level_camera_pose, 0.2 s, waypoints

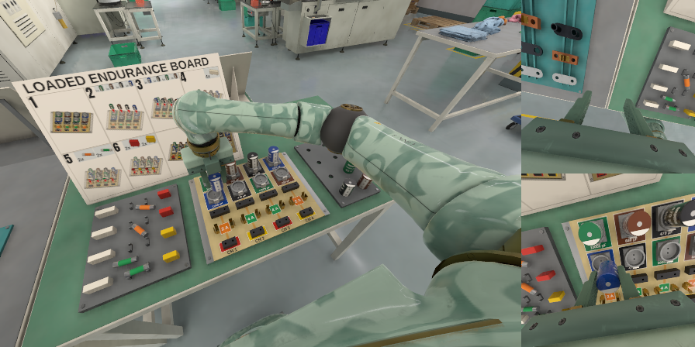R -124 416 329, 0 100 0, 91 0 42, 34. L -534 331 70, 0 100 -1, 92 0 40, 58. Base. Head -23 50. Camera 495, 0 76 65, 100 0 0
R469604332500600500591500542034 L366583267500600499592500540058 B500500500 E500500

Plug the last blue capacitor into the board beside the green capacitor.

R466607331499600500592501539000 L367583267
